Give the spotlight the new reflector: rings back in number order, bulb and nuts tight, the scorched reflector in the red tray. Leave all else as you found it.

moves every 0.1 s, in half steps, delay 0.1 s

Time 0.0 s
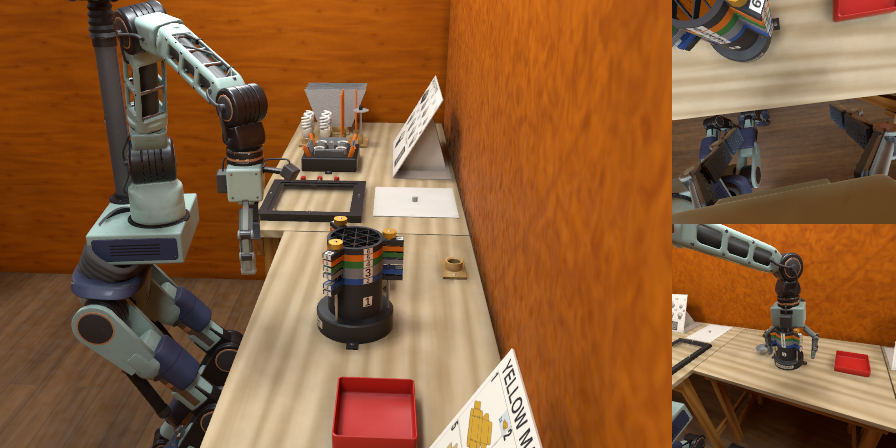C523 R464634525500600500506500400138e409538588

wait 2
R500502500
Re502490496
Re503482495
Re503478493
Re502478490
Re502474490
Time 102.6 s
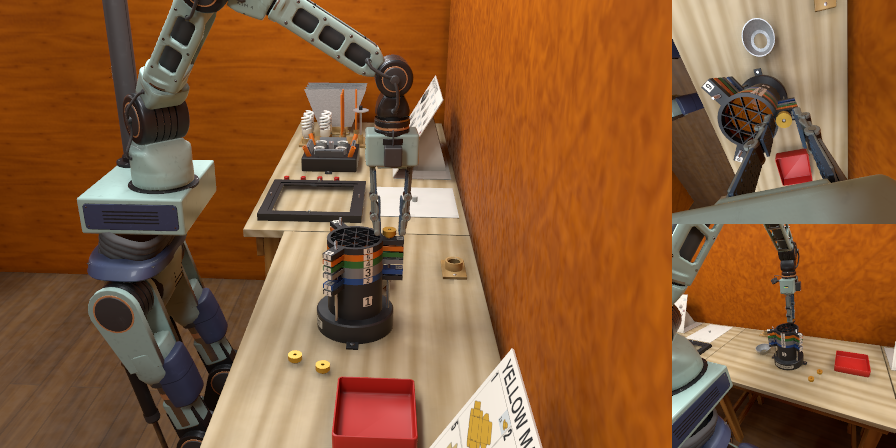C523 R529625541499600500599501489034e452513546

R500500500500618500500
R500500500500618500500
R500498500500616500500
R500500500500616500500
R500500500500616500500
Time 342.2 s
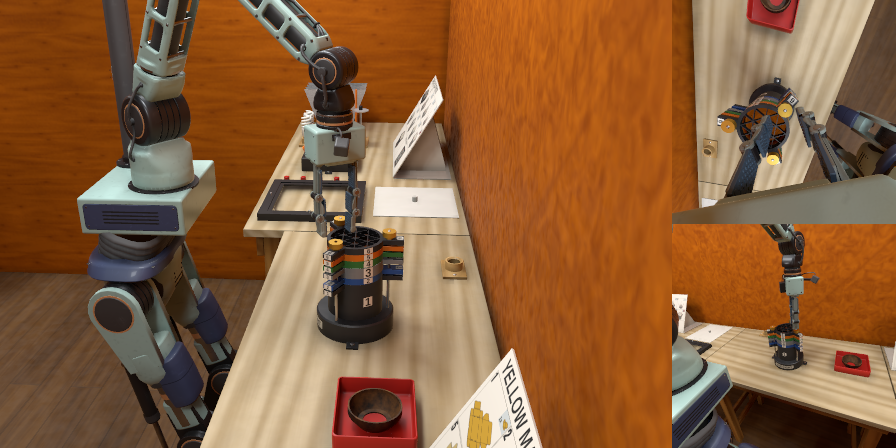C523 R504619531500600500411500454044e439500564

R502494529500412500500
R502496529500410500500
R503496532500410500500
R503498532499410502500
R504500530500412500500
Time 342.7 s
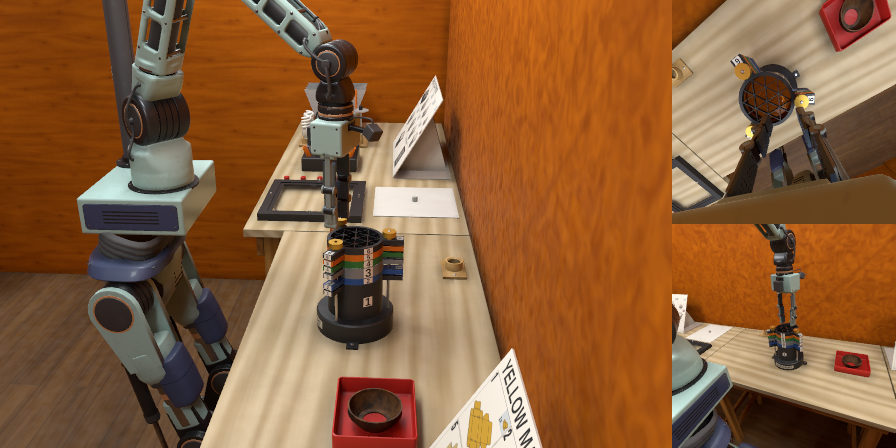C523 R504618539500600500471500404044e436498566

R504500530500412500500e493500492
R502500529500412500500
R502502529502410501500
R503502532502410501500
R501504531500410500500
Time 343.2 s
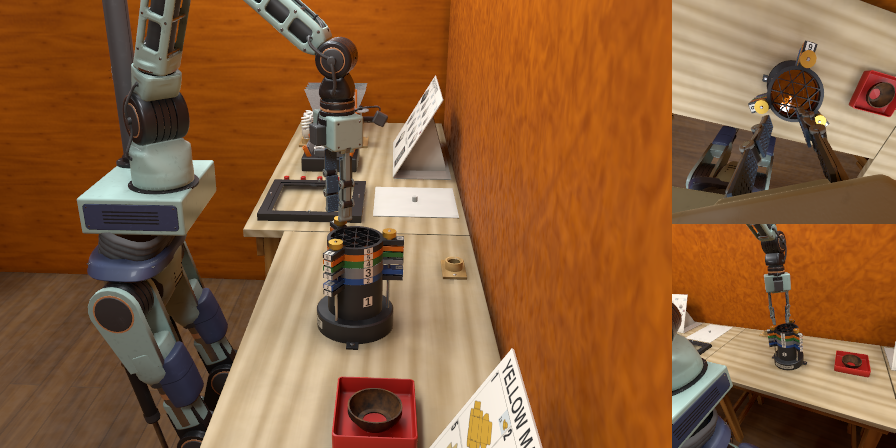C523 R505618547500600500551500414044e434498565

R502504529500412500500
R503506528500418500500
R502510525500428500500
R500518520500450500500
R502526514500470500500
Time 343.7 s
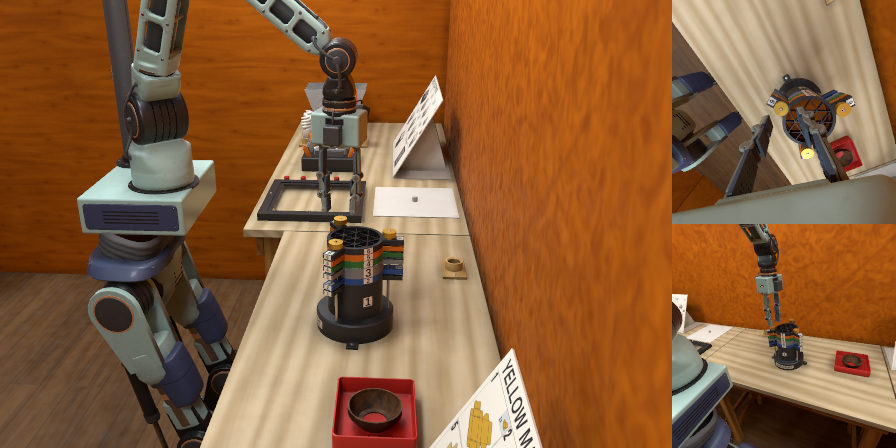C523 R506619555499600500597500475044e434498564

R503530508
R501528503500498500460
R500518500500500500460
R498506499500500500460
R500498500500500500467
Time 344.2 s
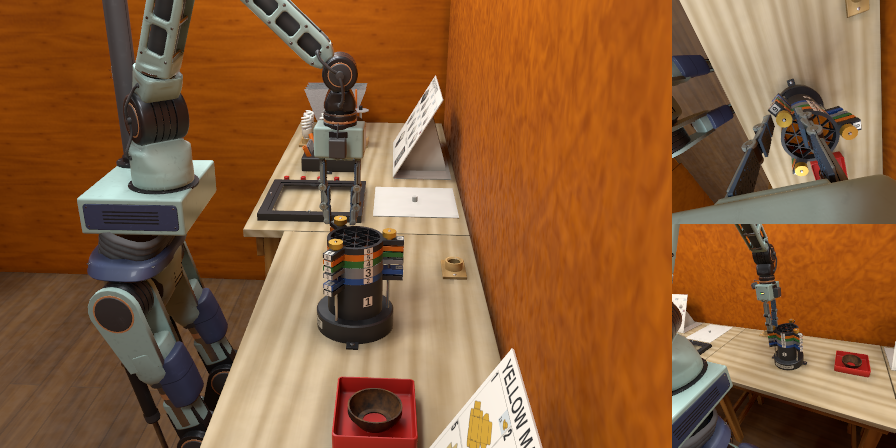C523 R506626557499600500599501488033e438500561

R500498500
hold
hold
hold
hold
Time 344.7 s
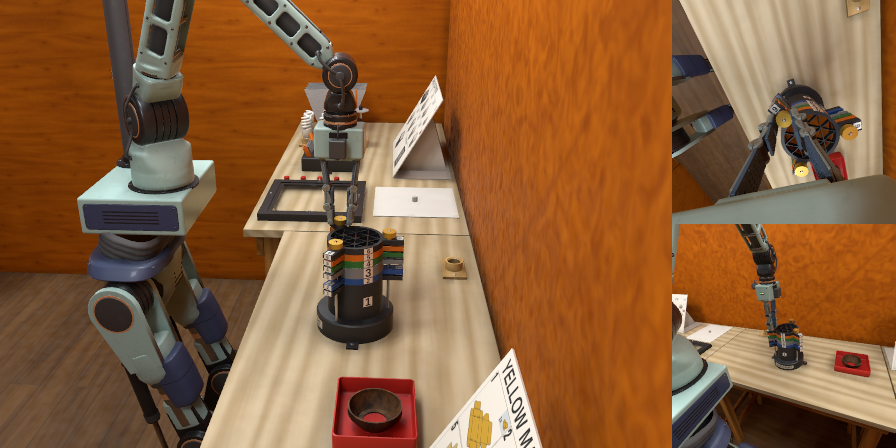C523 R506626557499600500599501488024e438500561

hold
R500496500
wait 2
R500496500501546498500
R500496500501594498500
R500496500500612500500
R500496500500612500500
R500496500500612500500
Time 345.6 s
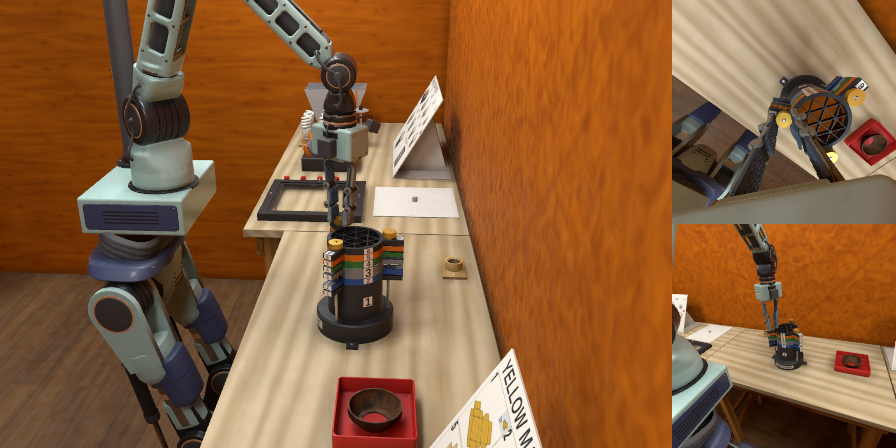C523 R506626557500600500572501431024e439500564

R500496500500610500500e502498514
R500496500500612500500
R500496500500610500500
R500496500500612500500
R500496500500608500500
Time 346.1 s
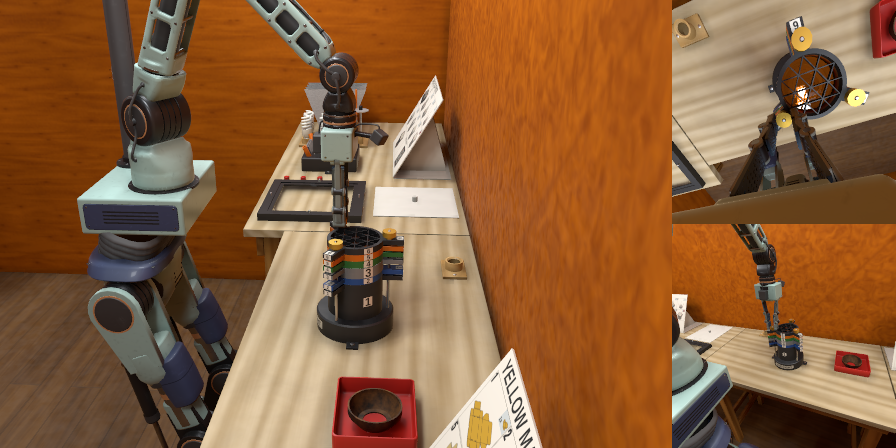C523 R506626557500600500477500403024e440499569

R500496500500588500500
R500496500500566500500
R500496500500556500500
R500496500500554500500
R500496500500554500500
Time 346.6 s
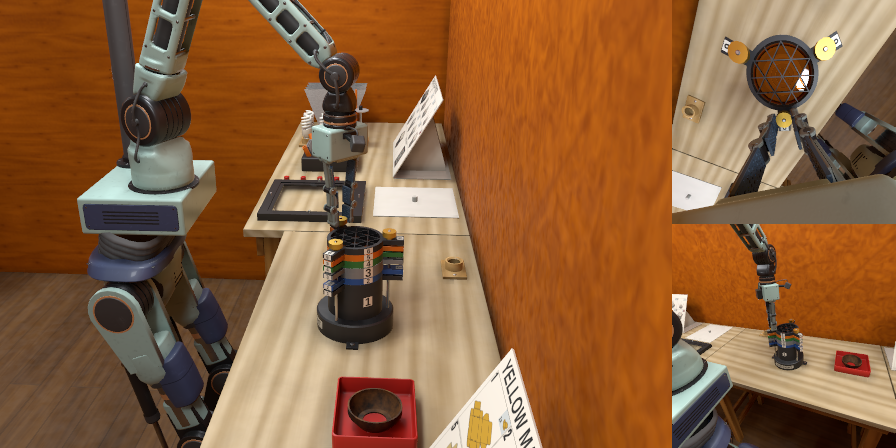C523 R506626557499600500419500441024e441499572

R500496500500554500500
R500496500500542500500
R500496500500528500500
R500500500500496500500
hold
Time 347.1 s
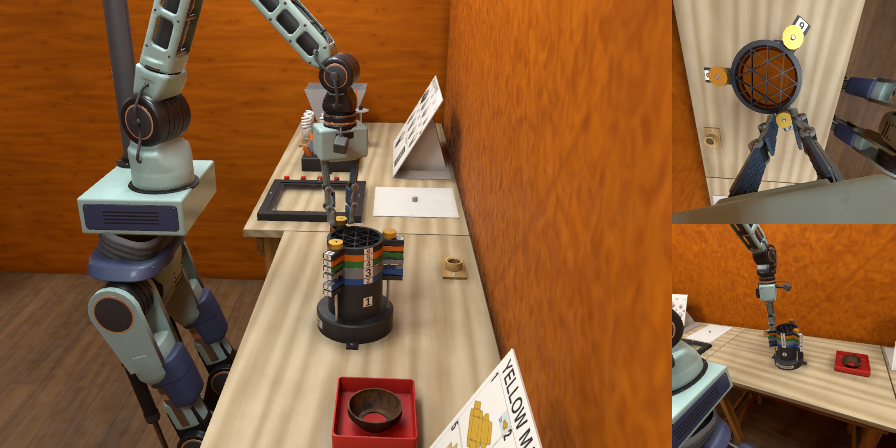C523 R506626557499600500404499472024e441499574

hold
hold
hold
R500500500500508500500
R500500500500518500500
R500500500500524500500
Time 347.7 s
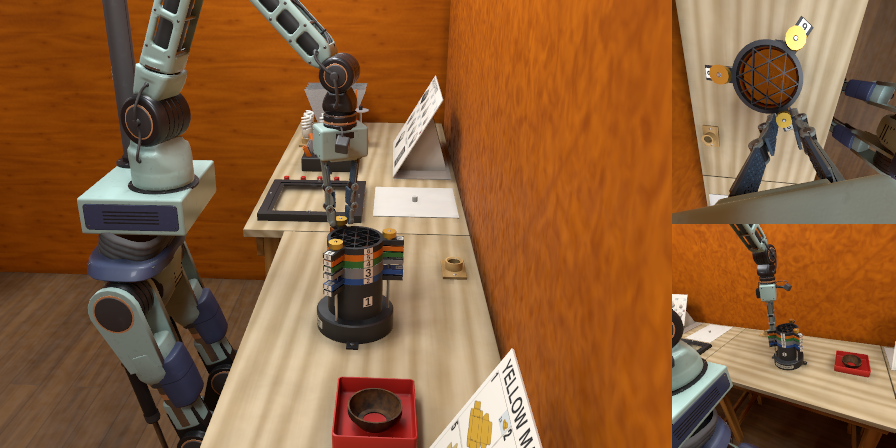C523 R506626557499600500405499470024e442499574

R499500502500522500500
hold
hold
R500498500500504500520
hold
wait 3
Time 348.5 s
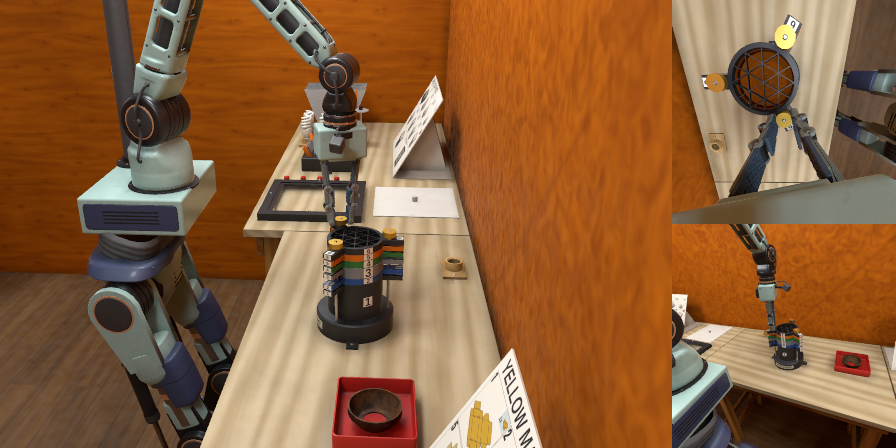C523 R506626557499600500402499480024e442498574

hold
hold
hold
hold
hold
hold
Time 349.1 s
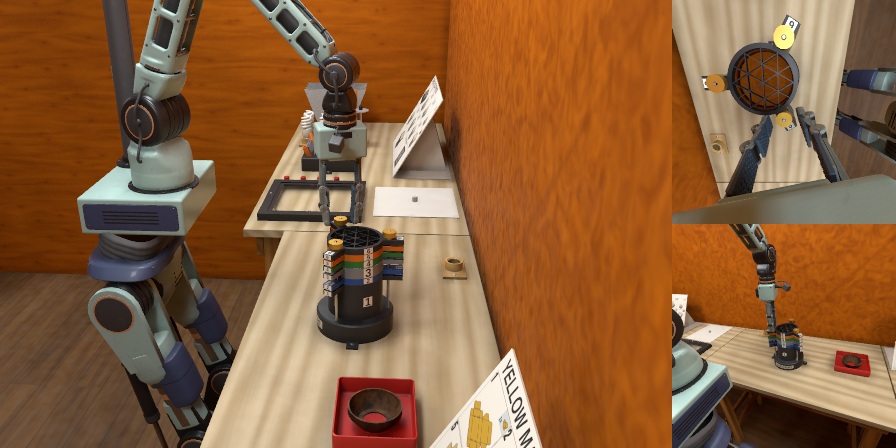C523 R506626557499600500402499481044e441498574

hold
R500502500
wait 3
R500486500
R499472502
R495458502
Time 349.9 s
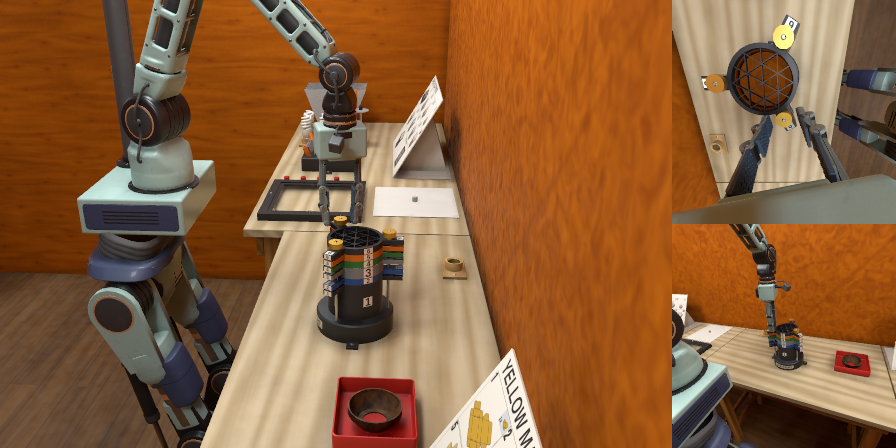C523 R506625557499600500402499481044e441498574

R490448502
R484434506
R479428508500500500526
R481442507
R488466503
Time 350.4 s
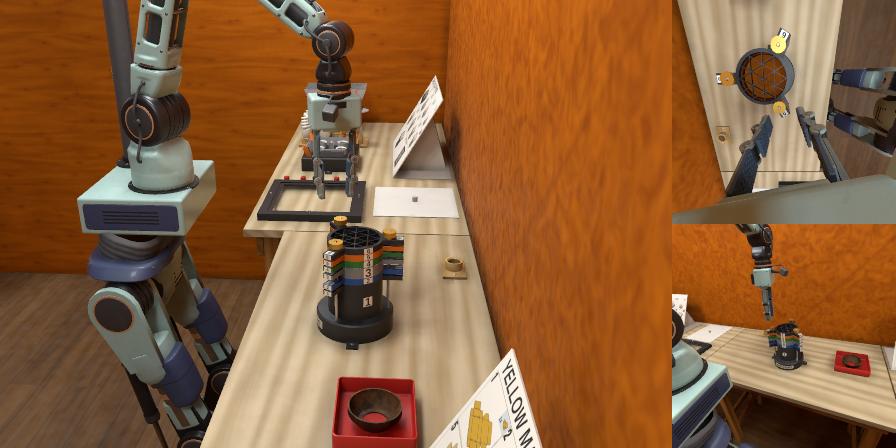C523 R503610558500600500402500481046e430495579

R496488500
R500498500
hold
hold
hold
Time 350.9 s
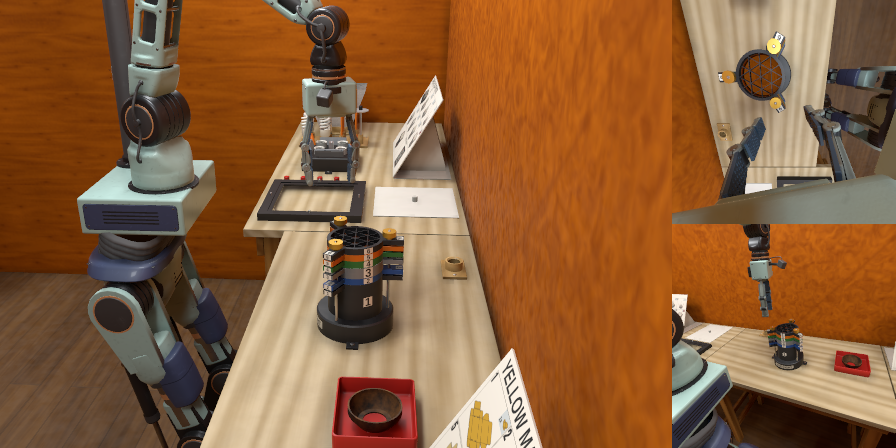C523 R501605559500600500402500481070e427494581

hold
hold
hold
hold
hold
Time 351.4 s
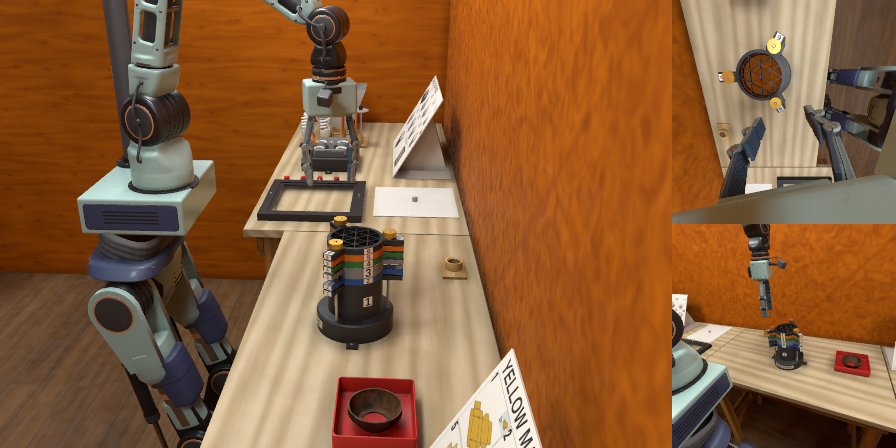C523 R501605559500600500402500481070e427494581

done
